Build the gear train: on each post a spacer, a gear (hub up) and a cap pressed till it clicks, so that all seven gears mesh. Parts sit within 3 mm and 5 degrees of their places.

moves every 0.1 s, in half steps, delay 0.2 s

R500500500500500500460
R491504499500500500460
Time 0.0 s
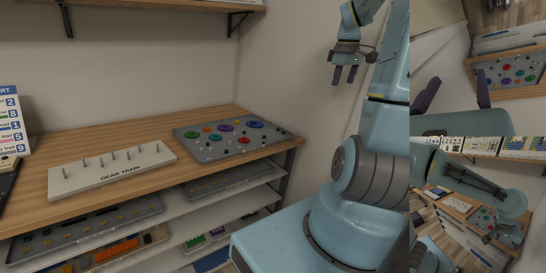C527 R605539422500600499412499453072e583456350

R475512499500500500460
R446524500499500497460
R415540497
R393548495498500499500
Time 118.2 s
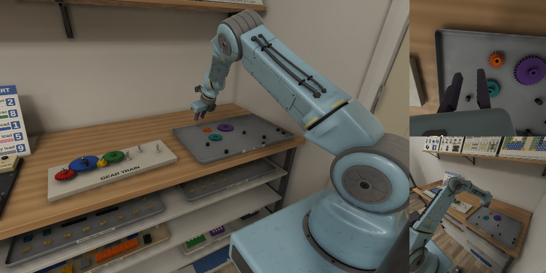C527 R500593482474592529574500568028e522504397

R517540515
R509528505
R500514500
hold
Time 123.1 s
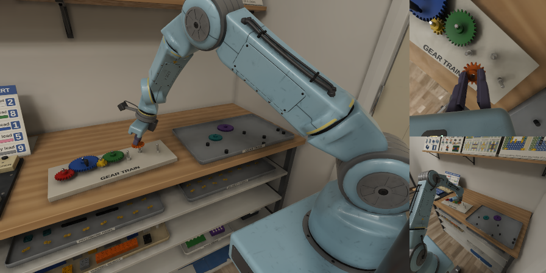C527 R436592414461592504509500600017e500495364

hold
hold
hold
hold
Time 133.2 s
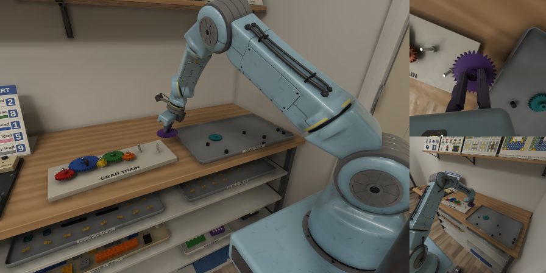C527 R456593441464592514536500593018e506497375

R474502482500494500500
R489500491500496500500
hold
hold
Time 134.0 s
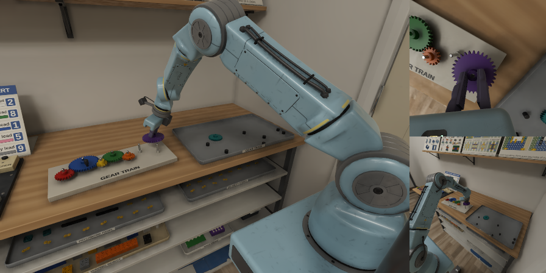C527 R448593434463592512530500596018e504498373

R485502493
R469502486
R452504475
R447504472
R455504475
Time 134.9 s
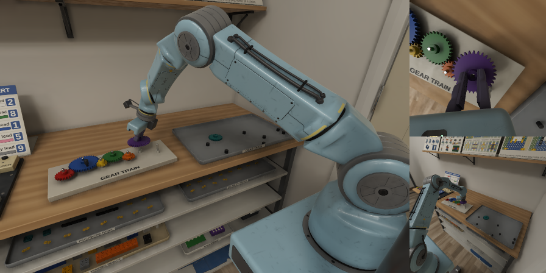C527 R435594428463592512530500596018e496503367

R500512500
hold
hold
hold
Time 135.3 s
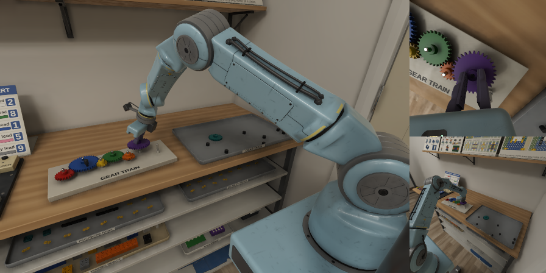C527 R435597428463592512529500596018e496505368

R502512501500498500500
R500524500
R499528502
R499522502
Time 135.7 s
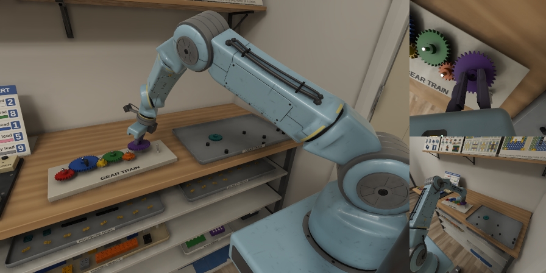C527 R435599428463592511529500596018e496506369

R499512502
hold
hold
R501500503500500500510
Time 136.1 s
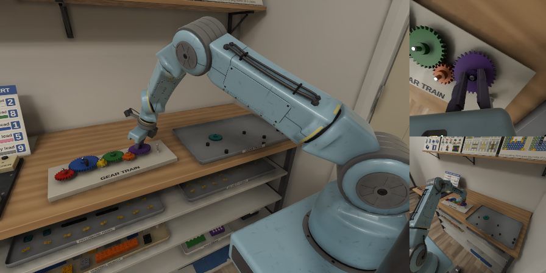C527 R435602428463592511529500596018e495507370

R501500506500500500509
hold
hold
hold
hold
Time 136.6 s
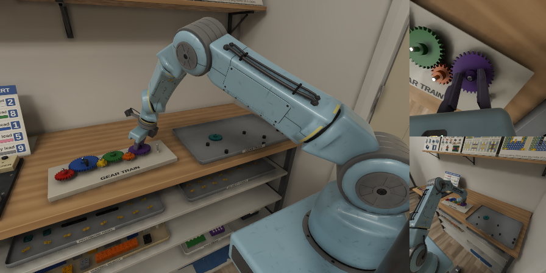C527 R435602428463592511529500596028e495508370

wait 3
R502486501
R505470503
R524454510500504500500
R546452521499508497500
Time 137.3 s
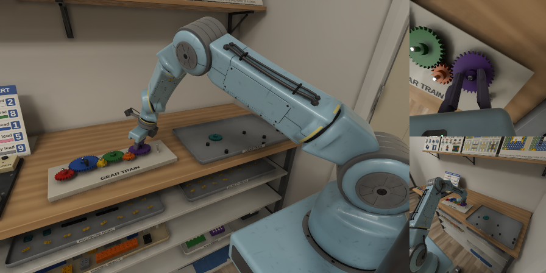C527 R435600429463592511529500596027e496506370

R574466536499514497500
R597488548499518497500
R610498554498518496500
R607500552498518496500
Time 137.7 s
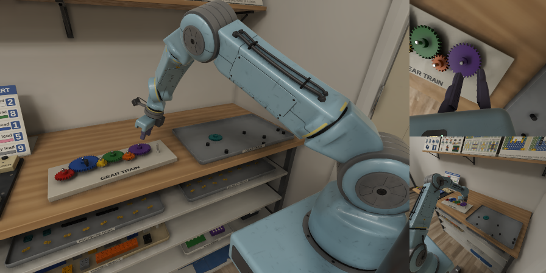C527 R447592434465593514536500593027e503497371

R609502553498518496500
R612500555498520496500
R610500554498520496500
R611500552498518496500
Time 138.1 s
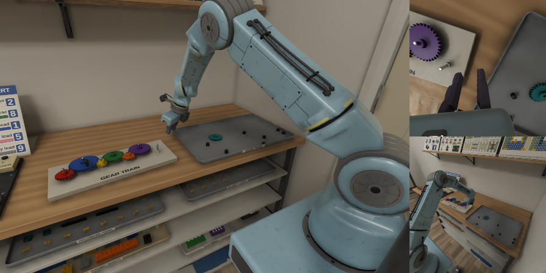C527 R471592446469594517548500588027e512493379

R613500553498518496500
R609502553498520496500
R602506548498518496500
R597512545498516496500
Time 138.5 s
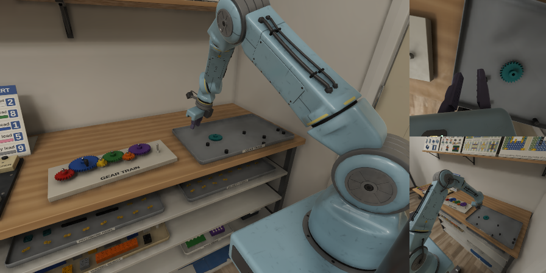C527 R495592457474595519560500580027e521492386

R569528533499512497500
R541544521500508500500
R520540510500504500500
R509526505
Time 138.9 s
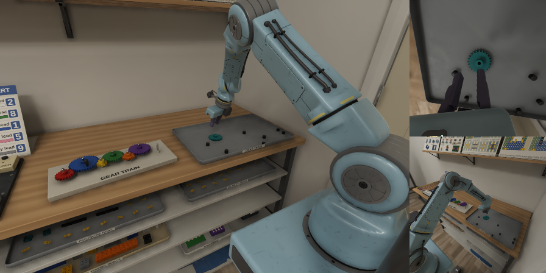C527 R513597466478595521569500573027e527496394

R500512500
R500506500
hold
hold
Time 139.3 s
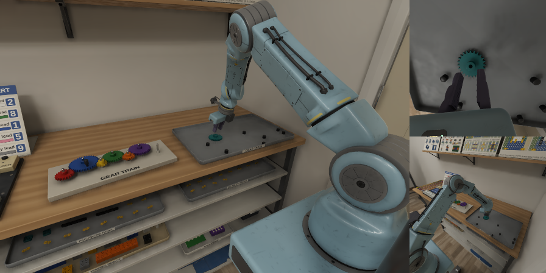C527 R515602467479595521569500572027e527498395

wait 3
R496508502
R493516503
R491526504
R489530503
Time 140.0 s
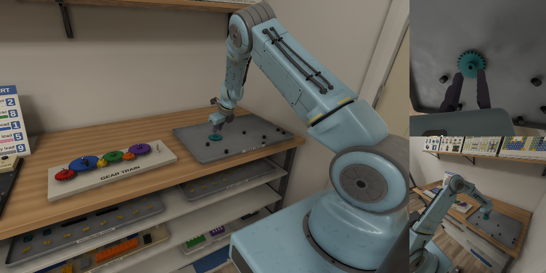C527 R514603467479595521569500572027e526499396

R491528499
R496518500
hold
R500502500
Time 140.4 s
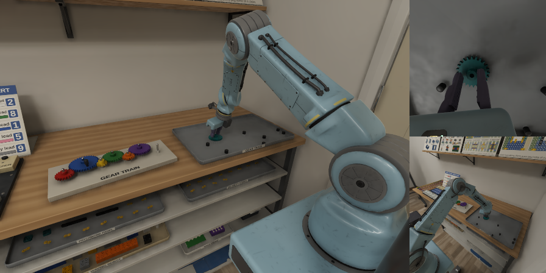C527 R512609467479595521569500572027e525503398

R501500498500500500473
hold
R500500500
hold
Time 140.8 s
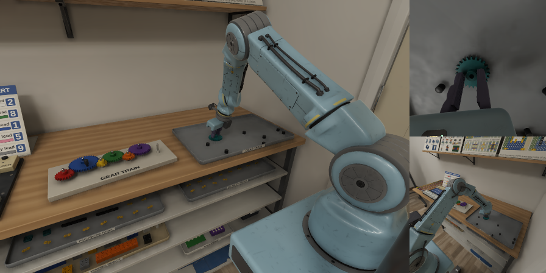C527 R513609467479595521569500572019e525503398

hold
hold
R500484500
R498464499
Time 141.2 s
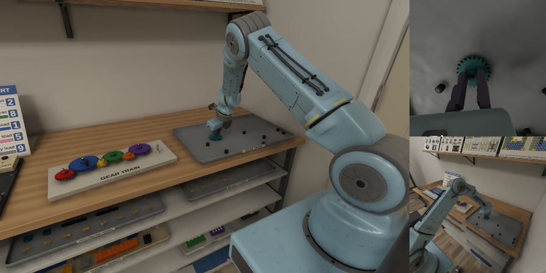C527 R512609467479595521569500572019e525503398

R495438497
R488420493500496500500
R468428476498490499500
R443452458498482499500
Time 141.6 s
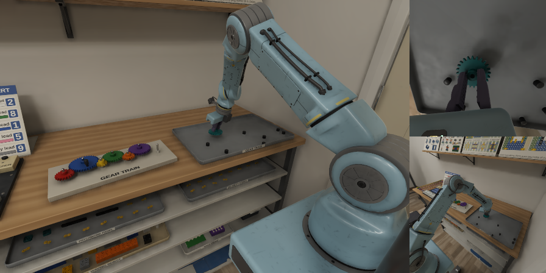C527 R511595466478595521568500573019e525496393

R417480444500474500500e481478462
R404498434500470500500e476486466
R399506431500468500500
R397508430500468500500
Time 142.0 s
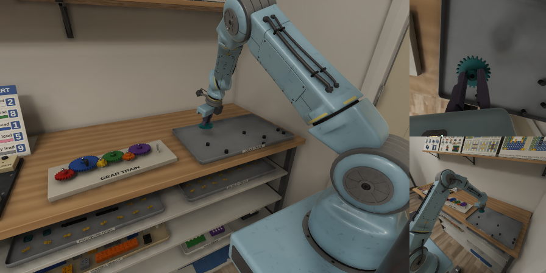C527 R495591455475596516555500584019e521491384

R400508429500468500500
R404506431500470500500
R416504442500474500500
R434504455500480500500
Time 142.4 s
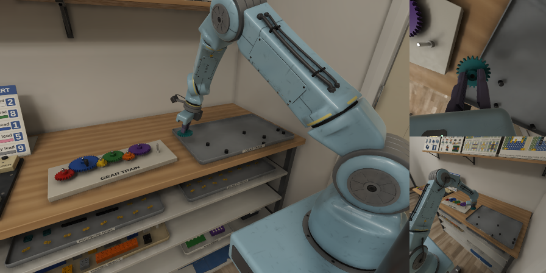C527 R473592440472596510533500594019e513491377

R458504469499486502500
R474502482499492502500
R486500492500496500500
hold
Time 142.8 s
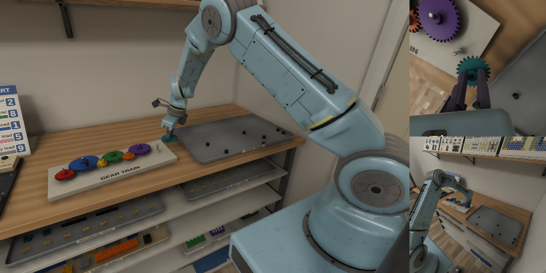C527 R463593432471595506522500597019e509492374

hold
hold
hold
hold
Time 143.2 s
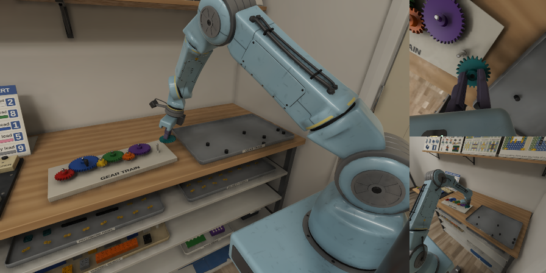C527 R462593432471596506522500598019e508493373

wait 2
R491502495
R477502491
R464504485
R458504484
R464504485
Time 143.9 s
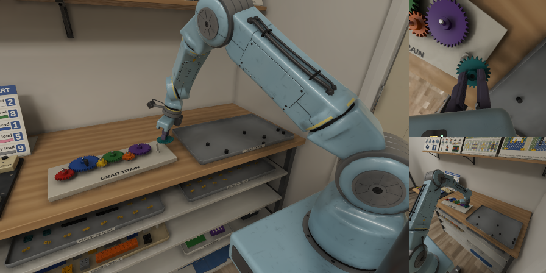C527 R458594430471596506522500598019e506494372

R477504491
R490506496
R497510498
R500514500
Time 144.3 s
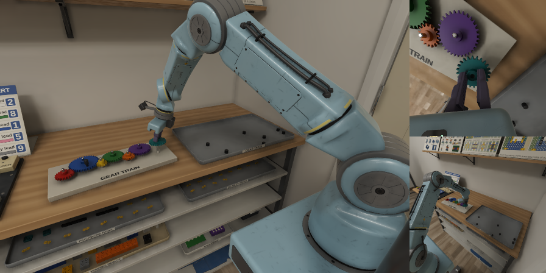C527 R453595428471596507522500598019e503496370

R500512500
R500508500
hold
hold
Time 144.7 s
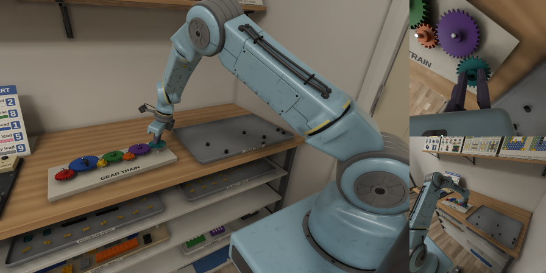C527 R452597428471596506522500598019e502497371

hold
R500512500
R500524500
R500528500
R500520500
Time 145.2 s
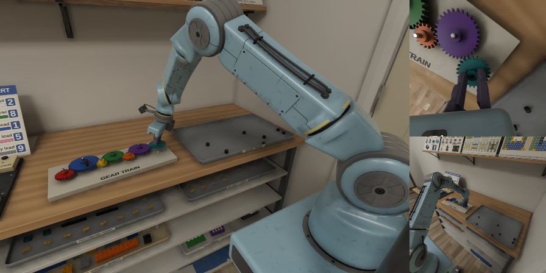C527 R453599428471596507522500598019e502499372

R502512501
hold
hold
R501500503500500500510
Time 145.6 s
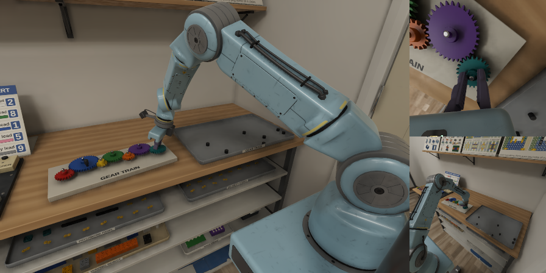C527 R453603428471596506522500598019e501500373

R502500504500500500509
hold
hold
hold
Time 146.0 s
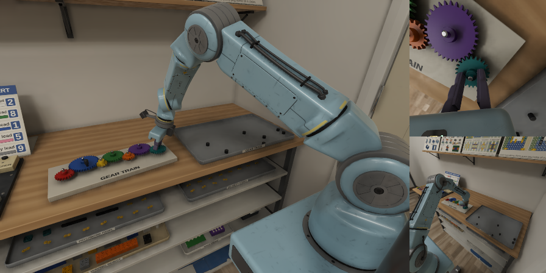C527 R453603429471596506522500598028e502500373

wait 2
R500486500
R505470503
R523456509501502503500
R545452518501504506495
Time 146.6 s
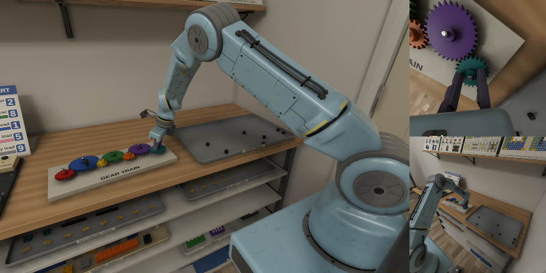C527 R453601429471596506522500598028e502499372

R574464532502506508500
R597484541504508509500
R608496543503508511500
R611498545503508511500
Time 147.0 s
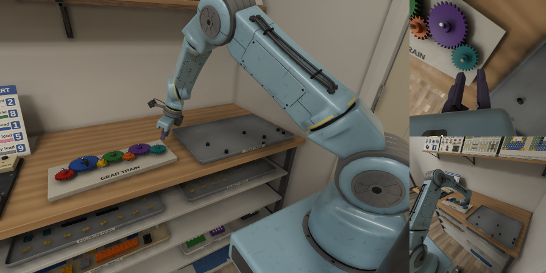C527 R465592434467594509525500597023e514489376

R611498545503508511500
R608502543503508511500
R600508540504508509500
R584520535504506509500
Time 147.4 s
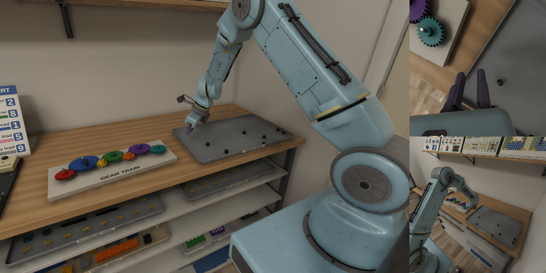C527 R489592443460591513531500595023e533484387

R556538523
R532552513501502503500e543530545
R511546505
R505528503
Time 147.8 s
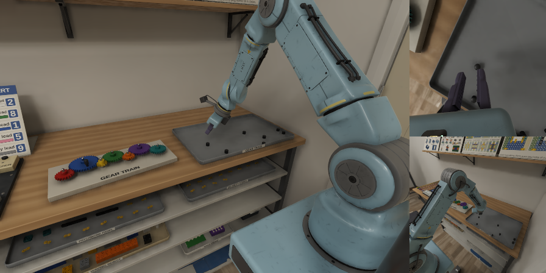C527 R505598449456588516535500594023e546488397

R500512500
hold
hold
hold
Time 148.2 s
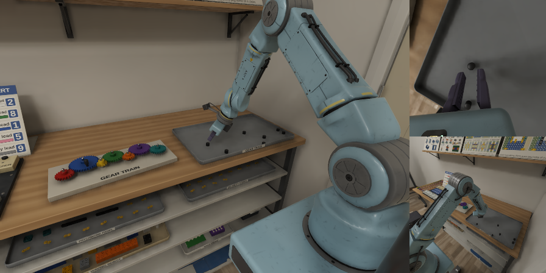C527 R505603450455588517535500594023e548490400

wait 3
R493508500
R487516502
R483524501
R484528499
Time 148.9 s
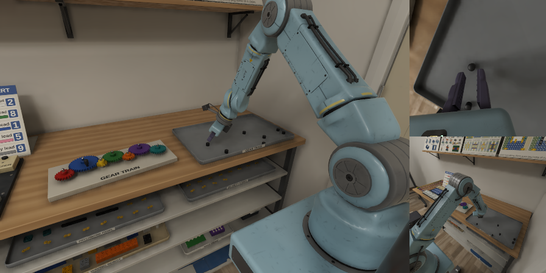C527 R504605450455588517535500594023e547492401

R489526498
R497516498
R499508497
hold
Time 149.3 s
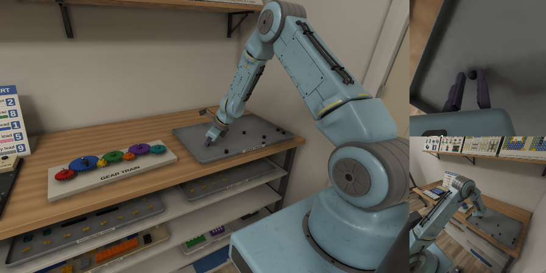C527 R502610450455588517535500594023e547496404

R502500501
R502500501500500500477
hold
hold
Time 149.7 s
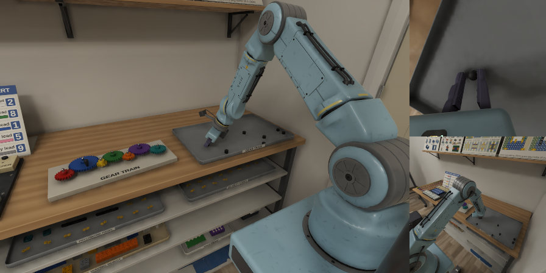C527 R502611449455588517535500594019e547496404

hold
hold
hold
R500484500
R498464499
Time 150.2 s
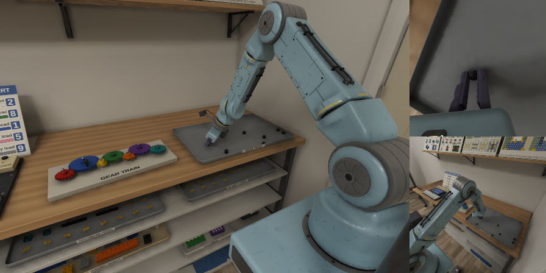C527 R502611449455588517535500594015e547496404

R493434496
R486418492
R463426477500498500500
R436450463500494500500
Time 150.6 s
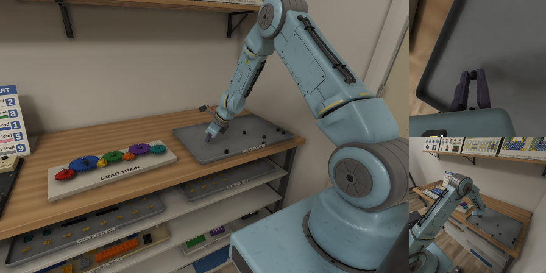C527 R501600449455588517535500594015e543487395

R411478450500492500500
R397492442500490500500
R389500436500490500500
R389500436500490500500
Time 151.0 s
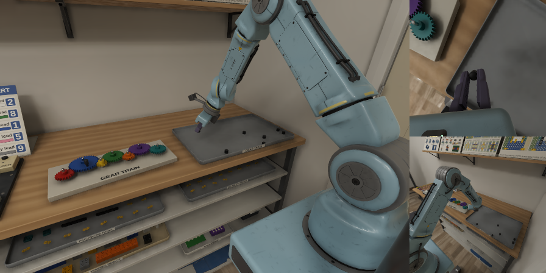C527 R486591440454588515531500595015e533483386

R392500436500490500500
R392500436500490500500
R390500435500490500500
R391500437500492500500
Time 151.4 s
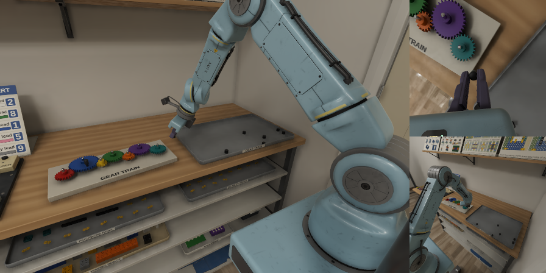C527 R462591426454588511523500597015e518486376

R391500437502490501500
R391500437502490501500
R392498436499490502500
R390500435499490502500
